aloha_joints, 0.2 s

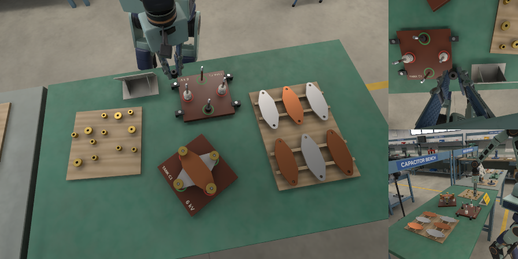R joints -45 15 -18 125 6 41 -13, 363 180 148, 0 0 -100, 58 -82 1, 20. Torso joints 392. Base. Camera 687 334 602, -31 -10 -94, -22 97 -3
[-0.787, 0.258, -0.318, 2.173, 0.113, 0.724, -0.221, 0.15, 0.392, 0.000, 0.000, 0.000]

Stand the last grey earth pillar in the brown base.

[-0.892, 0.231, -0.278, 2.206, 0.096, 0.717, -0.069, 0.00, 0.392, 0.000, 0.000, 0.000]
